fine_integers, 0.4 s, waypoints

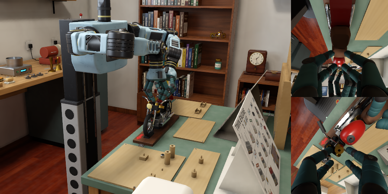R 351 -76 984, 9 -10 -99, 72 69 0, 30, tips 19 -23 131, 19 23 131, -19 22 131, -19 -23 131. L 338 46 972, 1 -62 -79, 100 0 1, 22, tips 18 18 130, 19 -19 130, -19 -13 128, -19 13 128. Base. Camera 803 -1242 1370, -38 88 -29, 91 40 2
35053,-7580,98356,11823,27737,-822,3037,1870,-2335,13128,1857,2322,13138,-1857,2241,13070,-1857,-2273,13102,33829,4566,97193,18325,18358,-6258,2157,1840,1839,12971,1857,-1937,12974,-1857,-1282,12839,-1857,1294,12837,0,0,0

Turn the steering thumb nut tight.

35414,-7275,98292,8466,28879,-569,3027,1869,-2328,13132,1857,2309,13144,-1857,2260,13063,-1857,-2244,13053,33822,4567,96593,18310,18373,-6302,630,1830,1460,12922,1657,-1394,12935,-1857,-1245,12830,-1857,1245,12816,-16,-3,0
